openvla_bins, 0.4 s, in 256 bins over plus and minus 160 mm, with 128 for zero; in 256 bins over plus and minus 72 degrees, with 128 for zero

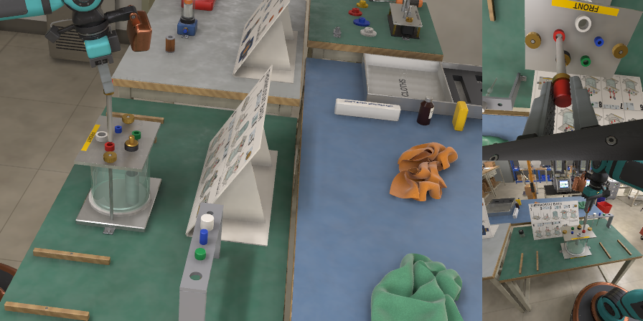R -288 -165 1575, 12 80 58, -27 -54 80, 18. Camera 1841, 7 -84 -54

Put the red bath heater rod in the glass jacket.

126 149 141 128 128 128 20
